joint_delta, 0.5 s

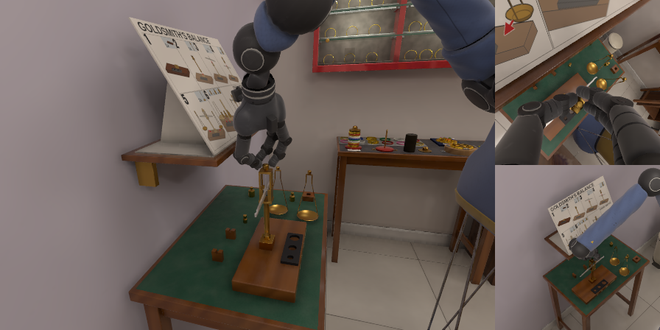R joints 138 -8 -130 100 -73 40 -45, 688 19 266, 5 -49 -87, -76 -58 29, 3, tips 0 -11 175, 15 7 176, -15 22 178. Torso joints 608. Base. Camera 616 604 462, 17 -93 -33, -99 -16 -4

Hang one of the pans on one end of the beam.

R500499500500500500500527t500485501i500518502m500505500 B500500500
